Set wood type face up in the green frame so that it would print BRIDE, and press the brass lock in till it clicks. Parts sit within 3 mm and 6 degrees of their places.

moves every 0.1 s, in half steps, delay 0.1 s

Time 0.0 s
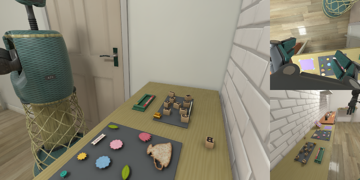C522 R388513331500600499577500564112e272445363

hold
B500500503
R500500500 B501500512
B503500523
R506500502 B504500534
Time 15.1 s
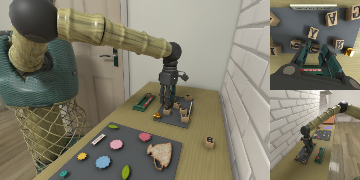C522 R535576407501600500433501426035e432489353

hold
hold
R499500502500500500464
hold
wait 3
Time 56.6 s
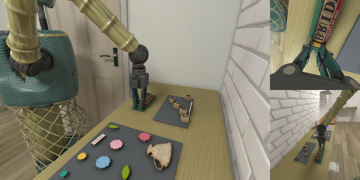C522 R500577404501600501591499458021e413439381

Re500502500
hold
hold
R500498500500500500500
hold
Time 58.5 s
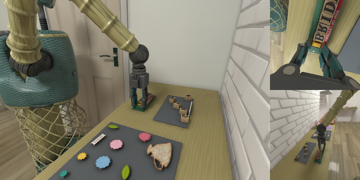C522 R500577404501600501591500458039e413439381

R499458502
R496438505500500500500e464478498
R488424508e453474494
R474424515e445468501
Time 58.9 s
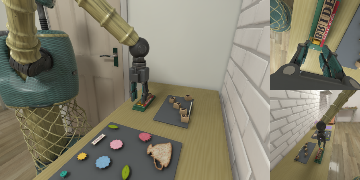C522 R500566404501600500591499458039e406434381

R459430526e438464509
R450442532e442466511
R454456529e451472508
R466474519e467482506
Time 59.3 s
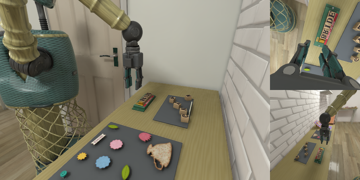C522 R491552409501600500591499458039e393426383

R483488510e484492502
hold
hold
hold
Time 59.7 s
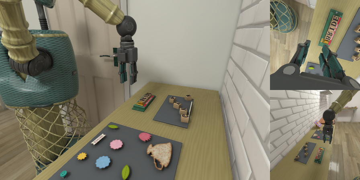C522 R487549411501600500591499458039e391425384

R499500502
hold
hold
R499500502
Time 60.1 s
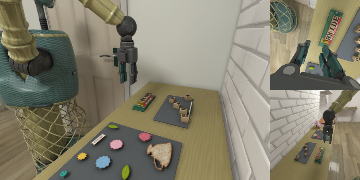C522 R487549411500600500591500458039e391425384

hold
hold
hold
hold
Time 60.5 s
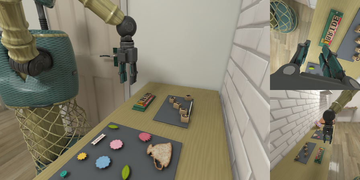C522 R487550412500600500591500458039e391425384

hold
hold
hold
hold
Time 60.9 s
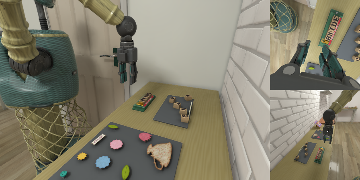C522 R487550412500600500591500458039e391425384

done
